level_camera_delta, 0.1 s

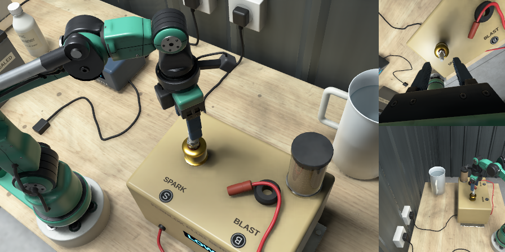R -63 496 355, -1 100 -1, 41 0 -91, 42. Camera 1679, -10 82 57, 99 12 0

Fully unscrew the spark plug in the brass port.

R500511501501500499490
